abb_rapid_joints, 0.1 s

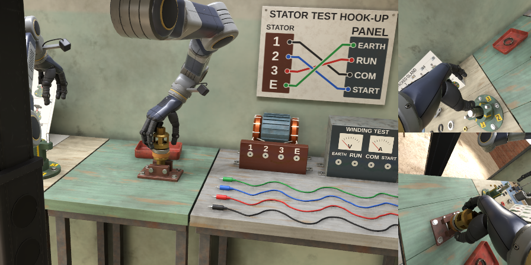R joints 1 79 -125 34 -32 81 55, 495 -29 105, 0 0 -100, -82 58 0, 61, tips 15 8 124, 24 85 125, 6 85 125, -10 40 66, -21 40 60. L joints -43 13 66 129 -4 -97 -15, 398 284 223, 0 0 -100, -97 -23 0, 68, tips 15 -5 124, 24 -88 126, 6 -88 125, -10 -40 66, -22 -39 60. Torso joints 686. Base. Camera -718 -680 548, 88 39 -28, 41 -91 3
T_ROB_R: MoveAbsJ [0.7,79.5,-125.2,34.1,-31.9,80.6,54.6], vmax, fine, tool0;
T_ROB_R: g_MoveTo 61.5;
T_ROB_R: Set_thumb [15.2,8.4,124.2];
T_ROB_R: Set_index [23.6,84.7,125.1];
T_ROB_R: Set_middle [6.4,85.0,124.9];
T_ROB_R: Set_ring [-10.1,39.7,66.3];
T_ROB_R: Set_little [-21.2,39.5,59.5];
T_ROB_L: MoveAbsJ [-43.3,13.1,65.8,128.7,-4.2,-97.4,-14.7], vmax, fine, tool0;
T_ROB_L: g_MoveTo 67.8;
T_ROB_L: Set_thumb [14.6,-5.3,124.4];
T_ROB_L: Set_index [24.1,-88.4,125.5];
T_ROB_L: Set_middle [6.0,-87.9,125.4];
T_ROB_L: Set_ring [-10.1,-40.0,66.0];
T_ROB_L: Set_little [-21.6,-38.9,59.6];
Set_torso [686.1];
Set_base [0.0,0.0,0.0];

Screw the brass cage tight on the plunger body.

T_ROB_R: MoveAbsJ [-9.9,76.4,-126.0,19.3,-36.8,95.0,36.0], vmax, fine, tool0;
T_ROB_R: g_MoveTo 61.8;
T_ROB_R: Set_thumb [15.2,8.5,124.2];
T_ROB_R: Set_index [23.8,85.5,125.0];
T_ROB_R: Set_ring [-10.1,39.7,65.9];
T_ROB_R: Set_little [-21.7,39.6,59.0];
T_ROB_L: MoveAbsJ [-43.4,13.0,65.8,128.8,-4.3,-97.5,-14.6], vmax, fine, tool0;
T_ROB_L: g_MoveTo 67.7;
T_ROB_L: Set_thumb [14.7,-4.7,124.4];
T_ROB_L: Set_index [24.0,-89.0,125.5];
T_ROB_L: Set_middle [6.0,-88.0,125.4];
T_ROB_L: Set_ring [-10.1,-39.9,66.1];
T_ROB_L: Set_little [-21.3,-39.0,59.6];
Set_base [-0.2,0.1,0.0];
